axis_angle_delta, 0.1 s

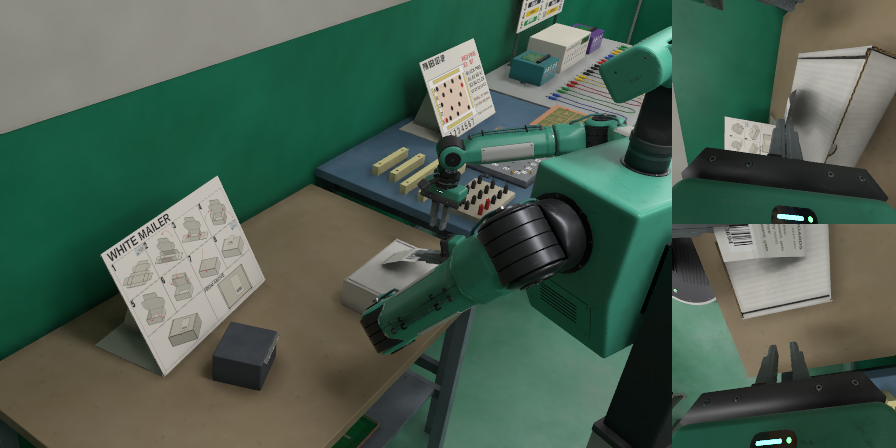R 645 -162 148, 0 0 -100, 94 33 0, 18. L 555 -29 139, 89 31 -33, -31 -12 -94, 0. Base. Camera -537 1095 1152, 67 -52 -52, -57 -82 9

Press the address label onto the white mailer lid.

right position: 0.0 0.0 0.0; rotation: -0.75 -0.55 -0.36 0.1
left position: -0.2 -0.1 -1.3; rotation: 0.29 0.68 0.68 0.3; gripper: 0.0
base: 0.0 0.0 0.0
